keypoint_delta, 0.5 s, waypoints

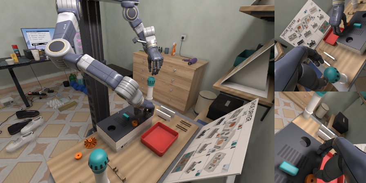R 37 425 508, 0 100 0, 68 0 73, 39, tips 13 22 124, 24 76 125, 6 76 125, -10 40 66, -22 39 60. L 102 278 766, 0 100 0, -37 0 93, 36, tips 15 -21 125, 24 -72 125, 6 -72 126, -10 -41 66, -22 -39 59. Base. Camera 529, 2 48 88, 100 -4 0

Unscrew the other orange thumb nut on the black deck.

R474500486497499497503499504t502496500i500500500m500500500r500500500l500500500 L498499500503501496499501505t500500500i500500500m500501500r500500500l500500500 B500500500
